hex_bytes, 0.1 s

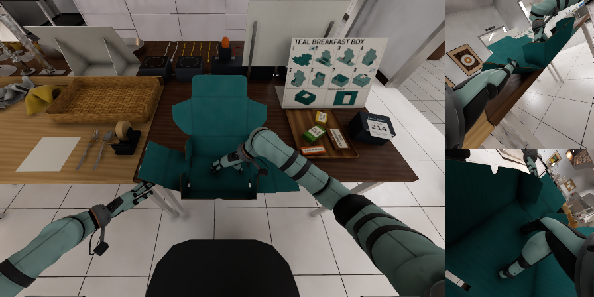R 19 557 283, -4 100 1, -100 -4 -1, 81, tips 13 -10 102, 18 89 104, 3 90 106. L -255 555 170, 43 87 25, -45 44 -78, 22, tips 46 -87 63, 22 -117 86, 4 -128 86. Base. Head 0 47. Camera 1350, 0 82 57, 100 0 0

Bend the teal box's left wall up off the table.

8008008008008008001AD8008008008008008008008008008637907CC7AA8A77E4B3080080080080A7F37F3800800800800800800800800
